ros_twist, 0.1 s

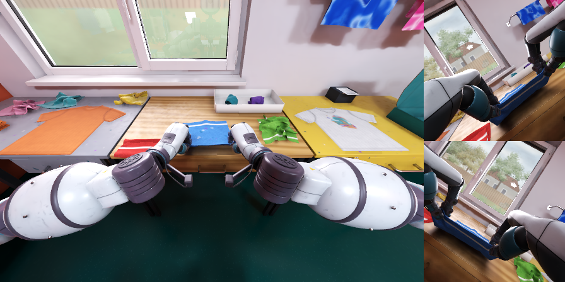R 663 -81 853, 61 11 -79, 78 13 61, 0, tips 21 51 154, 30 66 155, 6 63 155. L 663 97 853, 60 -9 -79, -78 14 -61, 0, tips 22 -46 154, 30 -62 155, 6 -59 154. Base. Head 0 42. Camera 266 0 1220, 74 0 -67, 0 -100 0

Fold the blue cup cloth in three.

right_twist: {linear: {x: -0.003, y: 0.000, z: 0.078}, angular: {x: 0.00, y: 0.18, z: 0.00}}
right_gripper: {position: 0.000}
right_thumb: {thumb_x: 0.000, thumb_y: 0.000, thumb_z: 0.000}
right_index: {index_x: 0.000, index_y: 0.000, index_z: 0.000}
right_middle: {middle_x: 0.000, middle_y: 0.000, middle_z: 0.000}
left_twist: {linear: {x: -0.002, y: 0.001, z: 0.088}, angular: {x: 0.00, y: 0.18, z: 0.00}}
left_gripper: {position: 0.001}
left_thumb: {thumb_x: 0.000, thumb_y: 0.000, thumb_z: 0.000}
left_index: {index_x: 0.000, index_y: 0.000, index_z: 0.000}
left_middle: {middle_x: 0.000, middle_y: 0.000, middle_z: 0.000}
cmd_vel: {linear: {x: 0.000, y: 0.000}, angular: {z: 0.00}}
head: {pan: 0.00, tilt: 0.00}
